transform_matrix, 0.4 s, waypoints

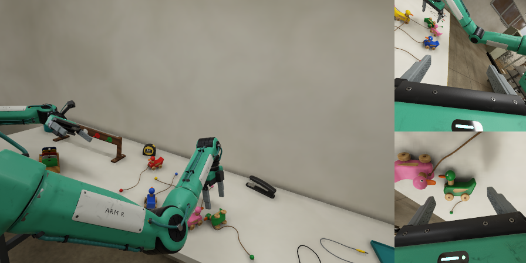R 654 -542 933, -16 -37 -92, 97 -25 -7, 102. L 558 32 1065, -20 -97 -13, -86 12 49, 110. Camera -38 -616 1451, 90 25 -35, 33 -93 17
right matrix: 0.205 0.965 -0.163 0.654 0.896 -0.252 -0.366 -0.542 -0.395 -0.071 -0.916 0.933; gripper: 0.102
left matrix: 0.466 -0.861 -0.205 0.558 -0.210 0.117 -0.971 0.032 0.860 0.495 -0.126 1.065; gripper: 0.110

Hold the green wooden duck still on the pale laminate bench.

right matrix: 0.197 0.967 -0.161 0.642 0.898 -0.244 -0.367 -0.569 -0.394 -0.072 -0.916 0.870
